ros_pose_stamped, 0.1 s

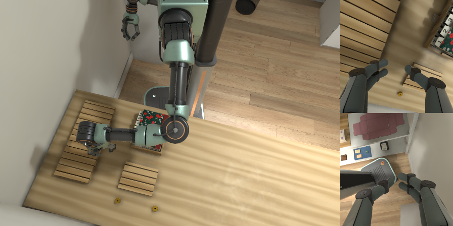R 276 -148 83, 12 38 -92, 91 -42 -6, 8, tips 0 -13 146, 12 12 146, -12 12 147. L 383 517 115, -8 -1 -100, -99 -6 8, 35, tips 0 27 146, 12 -26 147, -12 -26 147. Base. Camera 169 867 1245, -7 -42 -90, -100 6 5
right_pose: {position: {x: 0.2757, y: -0.1484, z: 0.0833}, orientation: {x: -0.828, y: -0.523, z: -0.155, w: 0.131}}
right_gripper: {position: 0.0078}
right_thumb: {thumb_x: 0.0000, thumb_y: -0.0131, thumb_z: 0.1455}
right_index: {index_x: 0.0115, index_y: 0.0115, index_z: 0.1461}
right_middle: {middle_x: -0.0115, middle_y: 0.0121, middle_z: 0.1466}
left_pose: {position: {x: 0.3834, y: 0.5173, z: 0.1154}, orientation: {x: 0.728, y: -0.685, z: -0.026, w: 0.031}}
left_gripper: {position: 0.0355}
left_thumb: {thumb_x: 0.0000, thumb_y: 0.0268, thumb_z: 0.1456}
left_index: {index_x: 0.0115, index_y: -0.0255, index_z: 0.1469}
left_middle: {middle_x: -0.0115, middle_y: -0.0261, middle_z: 0.1466}
base: {forward: 0.0000, left: 0.0000, turn_left: 0.000}

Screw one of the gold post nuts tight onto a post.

right_pose: {position: {x: 0.2759, y: -0.1487, z: 0.0832}, orientation: {x: -0.828, y: -0.523, z: -0.155, w: 0.131}}
right_gripper: {position: 0.0079}
right_thumb: {thumb_x: 0.0000, thumb_y: -0.0126, thumb_z: 0.1451}
right_index: {index_x: 0.0115, index_y: 0.0116, index_z: 0.1461}
right_middle: {middle_x: -0.0115, middle_y: 0.0122, middle_z: 0.1466}
left_pose: {position: {x: 0.3700, y: 0.5662, z: 0.1016}, orientation: {x: 0.719, y: -0.693, z: -0.049, w: 0.022}}
left_gripper: {position: 0.0356}
left_thumb: {thumb_x: 0.0000, thumb_y: 0.0269, thumb_z: 0.1456}
left_index: {index_x: 0.0115, index_y: -0.0255, index_z: 0.1468}
left_middle: {middle_x: -0.0115, middle_y: -0.0262, middle_z: 0.1466}
